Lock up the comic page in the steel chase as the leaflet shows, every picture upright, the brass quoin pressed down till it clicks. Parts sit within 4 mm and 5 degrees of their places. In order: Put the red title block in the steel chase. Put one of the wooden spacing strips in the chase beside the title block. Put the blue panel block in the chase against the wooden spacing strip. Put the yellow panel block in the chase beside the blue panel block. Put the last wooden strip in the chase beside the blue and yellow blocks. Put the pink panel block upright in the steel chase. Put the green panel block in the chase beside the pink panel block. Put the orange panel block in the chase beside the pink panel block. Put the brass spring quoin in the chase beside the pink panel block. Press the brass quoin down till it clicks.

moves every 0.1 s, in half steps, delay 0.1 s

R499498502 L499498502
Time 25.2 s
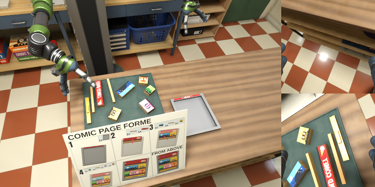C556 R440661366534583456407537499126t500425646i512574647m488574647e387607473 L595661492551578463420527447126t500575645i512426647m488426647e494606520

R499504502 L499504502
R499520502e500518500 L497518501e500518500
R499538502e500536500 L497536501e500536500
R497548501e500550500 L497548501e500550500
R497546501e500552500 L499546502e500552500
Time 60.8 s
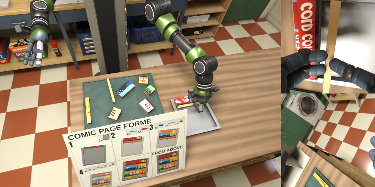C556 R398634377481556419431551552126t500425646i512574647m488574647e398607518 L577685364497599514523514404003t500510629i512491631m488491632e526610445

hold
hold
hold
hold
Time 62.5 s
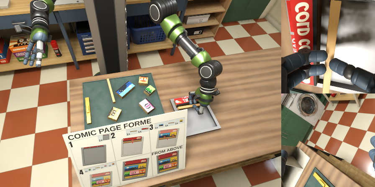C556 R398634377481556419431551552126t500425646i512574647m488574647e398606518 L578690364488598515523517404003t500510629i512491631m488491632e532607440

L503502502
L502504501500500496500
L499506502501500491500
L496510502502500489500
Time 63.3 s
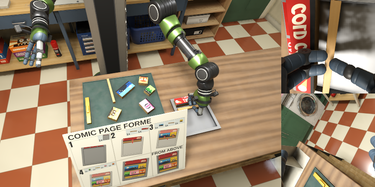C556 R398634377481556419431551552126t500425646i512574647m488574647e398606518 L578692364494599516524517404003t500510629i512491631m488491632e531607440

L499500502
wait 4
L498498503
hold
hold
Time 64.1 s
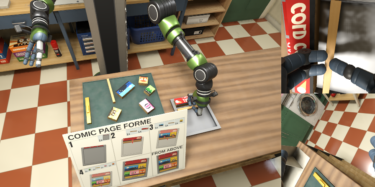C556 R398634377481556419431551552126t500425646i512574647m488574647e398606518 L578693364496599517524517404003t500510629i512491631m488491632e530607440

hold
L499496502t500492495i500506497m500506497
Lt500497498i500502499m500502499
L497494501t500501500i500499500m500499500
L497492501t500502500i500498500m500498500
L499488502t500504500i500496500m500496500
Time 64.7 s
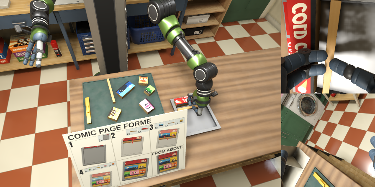C556 R398634377481556419431551552126t500425646i512574647m488574647e398606518 L578693364496599517524517404003t500510629i512490631m488490632e530608440

L498484503t500506500i500494500m500493500
L492474505495502497500m500495499
L484464507484508492500
L458454514465524481500
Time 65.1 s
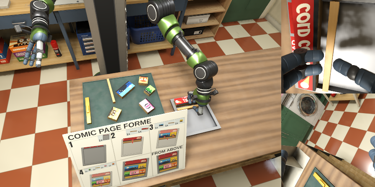C556 R398634377481556419431551552126t500425646i512574647m488574647e398606518 L577690365497599515523515404014t500516629i512485631m488485631e529608442

L431446524448542470500
L403442536440562461500
L386442540440576456500
L375450543450590455500
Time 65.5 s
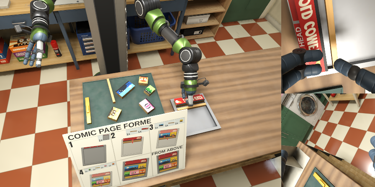C556 R398634377481556419431551552126t500425646i512574647m488574647e398606518 L566681368514598484497485401016t500517629i512484631m488484631e515616462

L368462543463600454500
L363476540478606456500
L359486538491610457500
L360492536505612458500
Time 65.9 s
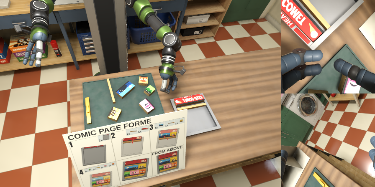C556 R398634378481556419431551552126t500425646i512574647m488574647e398607518 L543674375520587455438476426016t500517629i512484631m488484631e501616485

L363496535515614460500
L366500535525612464500
L369502534533612466500
L370504535540610469500
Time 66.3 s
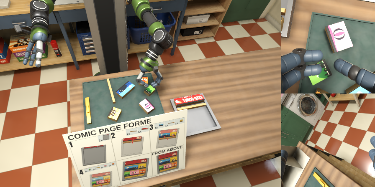C556 R398634378481556419431551552126t500425646i512574647m488574647e398607518 L519674381510587452402500480016t500517629i512484631m488484631e501615491

L372504532548608471500
L381510530552598476500
L394516524553584479500
L426526518547562484500
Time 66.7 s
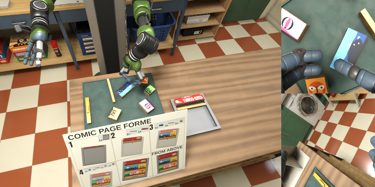C556 R398634378481556419431551552126t500425646i512574647m488574647e398607518 L497675387502597474411514543016t500517629i512484631m488484631e507616482

L457530509540540489500
L482524503526520492500
hold
hold
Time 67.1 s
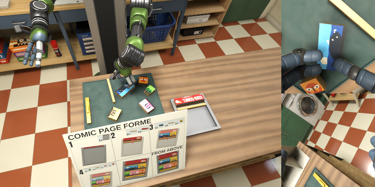C556 R398634377481556419431551552126t500425646i512574647m488574647e398607518 L490680388506600494424508564016t500517629i512484631m488484631e507616467

hold
hold
hold
hold
hold
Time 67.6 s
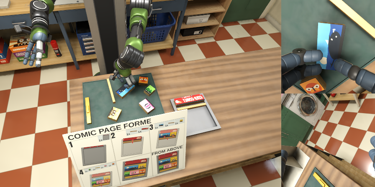C556 R398634377481556419431551552126t500425646i512574647m488574647e398607518 L490680389506600495424508565016t500517629i512484631m488484631e507616465

L502500501
hold
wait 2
L502510501502500504500t500503500i500497499m500497500
L502520501504500505500t500512500i500488499m500488500
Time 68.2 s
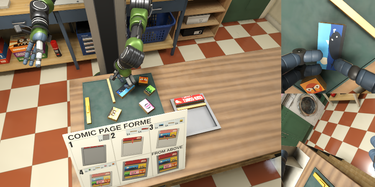C556 R398634377481556419431551552126t500425646i512574647m488574647e398607518 L490680388506600495424508565016t500517629i512484631m488484631e507616465

L502530501505500508500t500516500i500484500m500484500
L502534501505500508500
L503536502506500506500t500507500
L503536502506500506500
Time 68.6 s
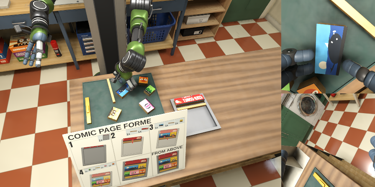C556 R398634377481556419431551552126t500425646i512574647m488574647e398607518 L490685388502600498424503565043t500531629i512471631m488471631e507616463

L502530501
L501524503
L501514503
hold
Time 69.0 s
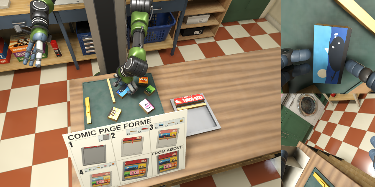C556 R398634377481556419431551552126t500425646i512574647m488574647e398607518 L490691388500600501424499565048t500533629i512468631m488468631e507616461

hold
hold
Lt500496500i500504500m500504500
Lt500495500i500505500m500505500
Lt500495500i500505500
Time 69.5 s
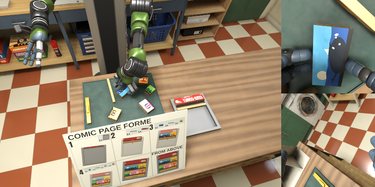C556 R398634377481556419431551552126t500425646i512574647m488574647e398607518 L491691388500600501424499565045t500531629i512469631m488469631e507616460

Lt500495500i500505500m500505500
Lt500495500i500500499m500501500
Lt500495500i500499500
Lt500499500i500501499m500501499
Lt500497498i500505499m500505498
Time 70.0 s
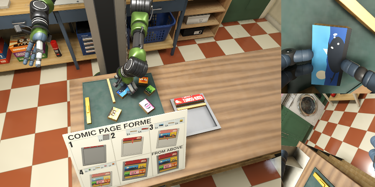C556 R398634378481556419431551552126t500425646i512574647m488574647e398607518 L490691388499600501424499565038t500526630i512471631m488471631e507616460

Lt500493496i500508497m500508497
Lt500490495i500510497m500510497
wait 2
L499498502i500509497
hold
L499492502
L502476501
L507458500494496501500
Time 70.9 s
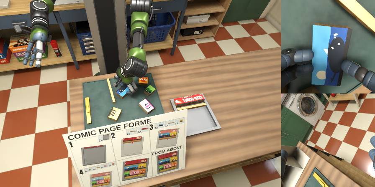C556 R398634377481556419431551552126t500425646i512574647m488574647e398607518 L490691388500600501424499565038t500527629i512472631m488472631e507616461

L530444493478478505500
L556438485459454510500
L586442475447428514500
L602450469443410516500
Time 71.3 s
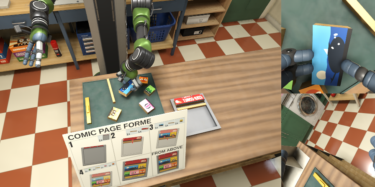C556 R398634377481556419431551552126t500425646i512574647m488574647e398607518 L496682386497599485414505551038t500527629i512472631m488472631e508616468

L613462462447400521500
L619472456454394526500
L624482452462390531500
L626490451469388535500
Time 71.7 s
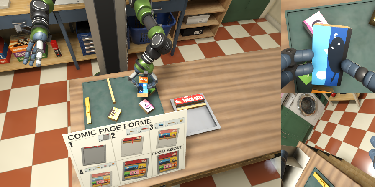C556 R398634378481556419431551552126t500425646i512574647m488574647e398607518 L516675378502590456400499493038t500527629i512472631m488472631e505616484

L629496450476388539500
L630502449484388542500
L634504446493388545500
L635508445504390547500
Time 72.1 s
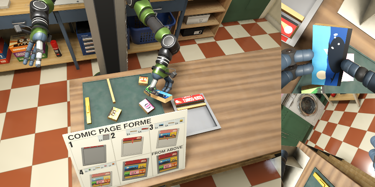C556 R398634378481556419431551552126t500425646i512574647m488574647e398607518 L538674369513586450429473435038t500527629i512472631m488472631e502616484

L634514442518394547500
L631520440528400546500
L620528442539412543500
L606536450545424537500
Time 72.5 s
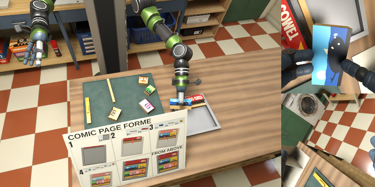C556 R398634378481556419431551552126t500425646i512574647m488574647e398607518 L561678360513595470490471405038t500527629i512472631m488472631e510616469

L573538465545446530500
L540532480539466521500
L513520494525482513500
hold
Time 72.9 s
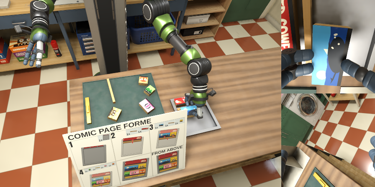C556 R398634377481556419431551552126t500425646i512574647m488574647e398607518 L573685354500600497523497403038t500527629i512472631m488472631e524611447

hold
hold
hold
L498502503498500499500
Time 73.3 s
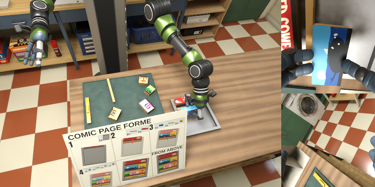C556 R398634378481556419431551552126t500425646i512574647m488574647e398606518 L573685354499600501525501403038t500527629i512472631m488472631e526610443

L500508504
L499516506
L500518504498500499500
L498520503
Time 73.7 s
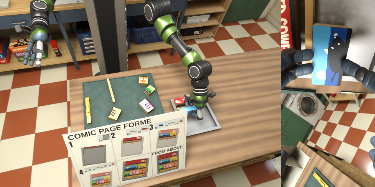C556 R398634377481556419431551552126t500425646i512574647m488574647e398607518 L573688355499600500525500403038t500527629i512472631m488472631e526610444

L499518502
L499516502
L499512502
L497506505
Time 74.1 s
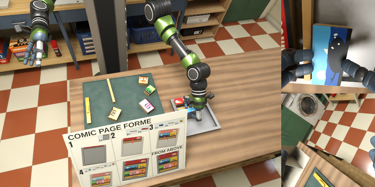C556 R398634377481556419431551552126t500425646i512574647m488574647e398606518 L573691355500600500525500403038t500527629i512472631m488472631e526610443

L495502509
L492498514
L491498515
L490498517
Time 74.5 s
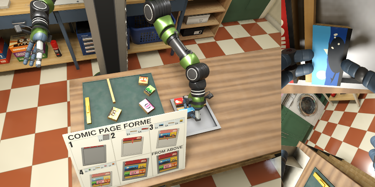C556 R398634377481556419431551552126t500425646i512574647m488574647e398606518 L572692356500600500525500403038t500527629i512472631m488472631e526610444

L492496516
L492498516
L494498513
hold
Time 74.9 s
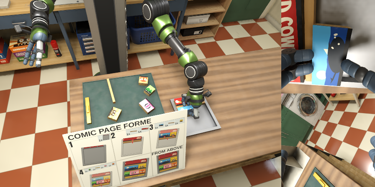C556 R398634377481556419431551552126t500425646i512574647m488574647e398606518 L571692359500600499525499403038t500527629i512472631m488472631e524611447

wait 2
Lt500494498i500504499m500504498
L498496503t500499500i500501500m500501500
L498494503t500502500i500498500m500498500
L498492503t500503500i500497500m500497500
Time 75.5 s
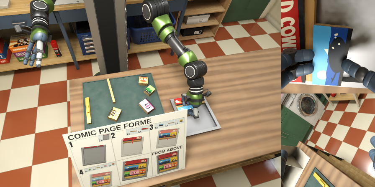C556 R398634377481556419431551552126t500425646i512574647m488574647e398606518 L571692359500600499525499403038t500528629i512473631m488473631e524611447

L498488503t500504500i500495500m500495500
L496484502498502499500t500504500
L490472501492504498500
L476460501482512491500
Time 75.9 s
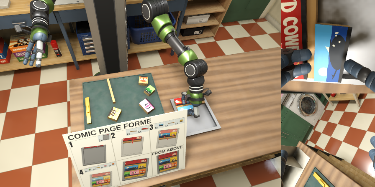C556 R398634377481556419431551552126t500425646i512574647m488574647e398606518 L571690359500600499525499403045t500531629i512469631m488469631e523612448

L443448500465530481500
L408442500451552470500
L376442499446572462500
L358446497449586457500
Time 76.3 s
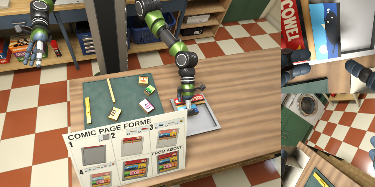C556 R398634377481556419431551552126t500425646i512574647m488574647e398607518 L560681358509597477502477403048t500533629i512468631m488468631e515615460

L350460492459594456500
L345474489471600456500
L344486486483604459500
L342492485495608459500
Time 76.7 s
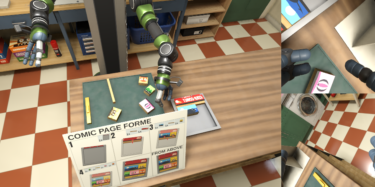C556 R398634378481556419431551552126t500425646i512574647m488574647e398607518 L535675357513586450444464425048t500533629i512468631m488468631e507617476

L342496482510608461500
L342498482520608463500
L342502482534606467500
L344504482547602470500
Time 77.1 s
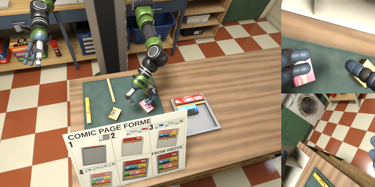C556 R398634378481556419431551552126t500425646i512574647m488574647e398607518 L507674354500587451405486474048t500533629i512468631m488468631e508617472

L354510481558592475500
L372516482563578478500
L411524488558556482500
L448526494546536486500
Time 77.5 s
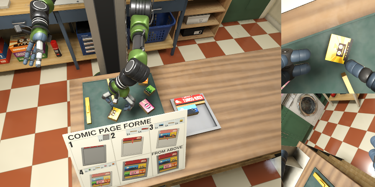C556 R398634377481556419431551552126t500425646i512574647m488574647e398607518 L483677351497598483403501524048t500533629i512468631m488468631e507612446

L479518499529518492500
hold
L500500504504502500500
hold
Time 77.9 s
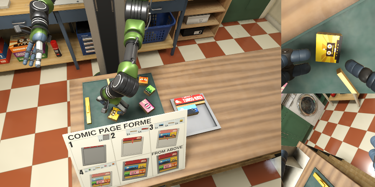C556 R398634377481556419431551552126t500425646i512574647m488574647e398606518 L479680351501600499406501535048t500533629i512468631m488468631e503605429

hold
L500508500
L500520500
L502530501500498500500
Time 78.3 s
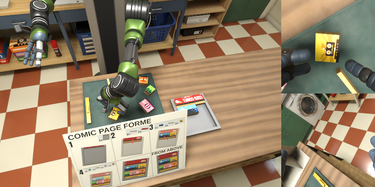C556 R398634377481556419431551552126t500425646i512574647m488574647e398606518 L479681351500600500406500535048t500533629i512468631m488468631e503605429

L502534501
L502534504501498503500
L502534504
L502530501
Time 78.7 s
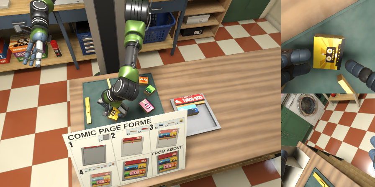C556 R398634377481556419431551552126t500425646i512574647m488574647e398606518 L479687351500600500406499534048t500533629i512468631m488468631e503604427

L502524501
hold
hold
hold
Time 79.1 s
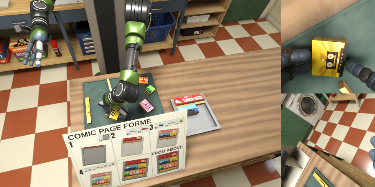C556 R398634377481556419431551552126t500425646i512574647m488574647e398606518 L479691351499600500406499534048t500533629i512468631m488468631e503603425

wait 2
Lt500496500i500504500m500504500
Lt500495500i500505500m500505500
Lt500495500i500505500
Lt500495500i500505500m500505500
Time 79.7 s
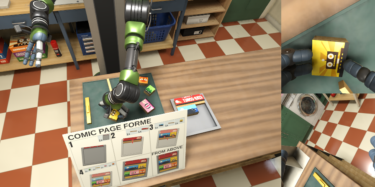C556 R398634377481556419431551552126t500425646i512574647m488574647e398606518 L479691351499600500406499534041t500529629i512471631m488471631e503603425

Lt500495500i500501500m500501500
L499500502t500495500
Lt500497498i500503498m500503498
Lt500494496i500507497m500507497
Lt500491495i500510496m500510496
hold
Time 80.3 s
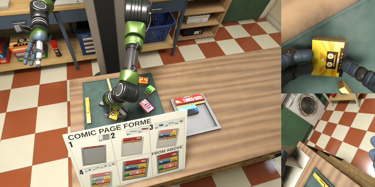C556 R398634377481556419431551552126t500425646i512574647m488574647e398606518 L479691351499600500406499534038t500527629i512472631m488472631e503603424

L501496503i500509497m500509497
hold
L502490501
L503476502498498499500
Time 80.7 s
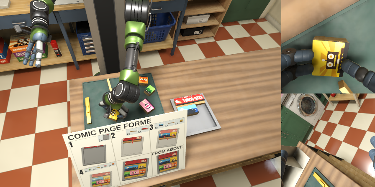C556 R398634377481556419431551552126t500425646i512574647m488574647e398606518 L479691351499600500406499534038t500527629i512472631m488472631e503603425

L512460503493496500500
L537450509478484505500
L567444513461470509500
L600446521450452512500
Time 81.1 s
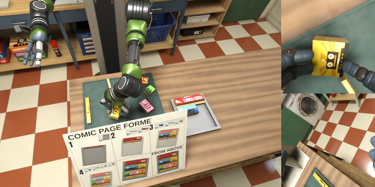C556 R398634377481556419431551552126t500425646i512574647m488574647e398606518 L483685351498600493404500529038t500527629i512472631m488472631e505606431

L624450524444438515500
L640460525447428517500
L647470525452420517500
L649480521460416520500
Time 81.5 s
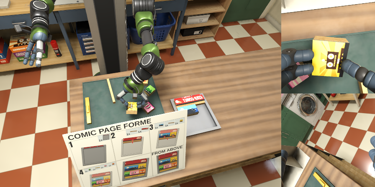C556 R398634378481556419431551552126t500425646i512574647m488574647e398606518 L504677354497592462400494493038t500527629i512472631m488472631e510615458

L650486520467414522500
L653492519476414523500
L653496519483414524500
L653500519490414527500
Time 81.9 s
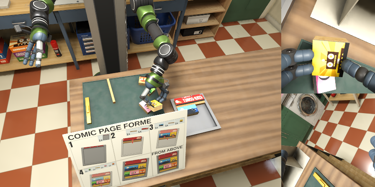C556 R398634377481556419431551552126t500425646i512574647m488574647e398607518 L530674357509585448418477448038t500527629i512472631m488472631e508617473

L653504519497414528500
L654506517506416532500
L654508517513416532500
L653512514521420534500
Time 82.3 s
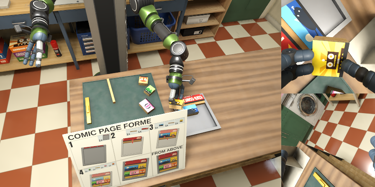C556 R398634378481556419431551552126t500425646i512574647m488574647e398607518 L556675360518587454458465416038t500527629i512472631m488472631e508617473

L653518512529422537500
L646524510536430536500
L633530509541438537500
L598534509541454532500
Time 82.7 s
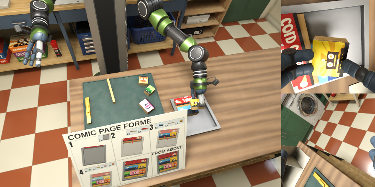C556 R398634377481556419431551552126t500425646i512574647m488574647e398607518 L582679362513597478505478403038t500527629i512472631m488472631e519615460

L560536506535470526500
L526526504524484517500
L508512502
hold
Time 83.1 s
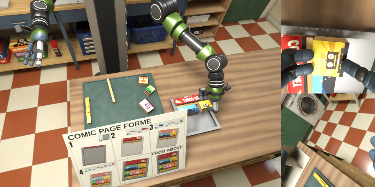C556 R398634377481556419431551552126t500425646i512574647m488574647e398607518 L592685363500600499524499403038t500527629i512472631m488472631e533609445

hold
hold
hold
hold
L497502501499500497500
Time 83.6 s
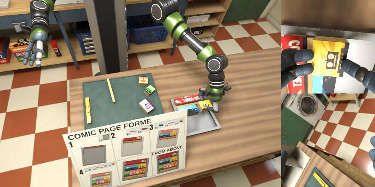C556 R398634378481556419431551552126t500425646i512574647m488574647e398606518 L592685363499600500525500403038t500527629i512472631m488472631e534608444

L496506500498498496500
L494510501
L496510502
L494508501
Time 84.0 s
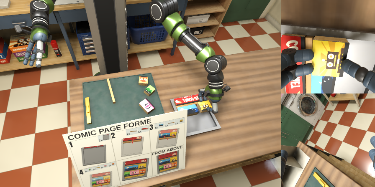C556 R398634377481556419431551552126t500425646i512574647m488574647e398607518 L592686363501600499525499403038t500527629i512472631m488472631e533608444

L493504500
L494502499
L493502500
L494504501
